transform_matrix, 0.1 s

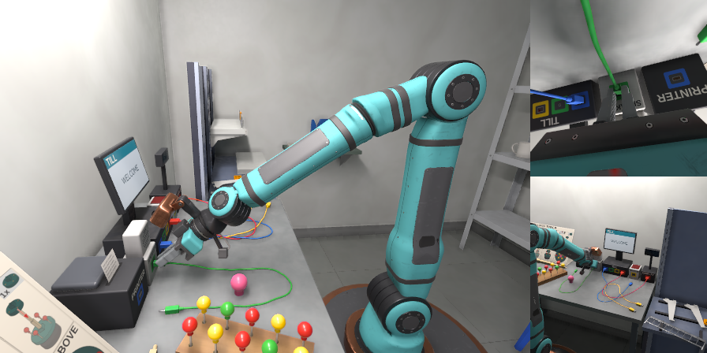R 664 -256 810, 73 -24 -63, 33 94 3, 11. Camera 703 370 1249, -43 -83 -34, -89 45 3
matrix: -0.590 0.334 0.735 0.664 0.230 0.942 -0.243 -0.256 -0.774 0.026 -0.633 0.810; gripper: 0.011

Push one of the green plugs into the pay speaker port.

matrix: -0.596 0.342 0.727 0.670 0.234 0.939 -0.251 -0.256 -0.768 0.021 -0.640 0.812; gripper: 0.000
